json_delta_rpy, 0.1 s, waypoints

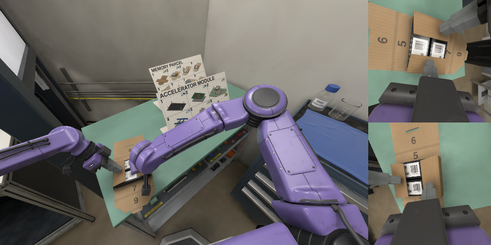R 419 90 913, 36 26 -90, 20 -96 -20, 0. L 435 191 914, -17 -44 -88, -97 -11 24, 0. Camera 129 -20 1427, 69 -17 -70, -24 -97 0

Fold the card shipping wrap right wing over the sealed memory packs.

{"right": {"position": {"x": -7.3, "y": 11.9, "z": 0.0}, "rotation": {"roll": -0.9, "pitch": -10.6, "yaw": -1.8}, "grip": 0.18}, "left": {"position": {"x": 2.0, "y": -0.7, "z": -2.0}, "rotation": {"roll": -2.5, "pitch": 3.4, "yaw": -0.8}}}
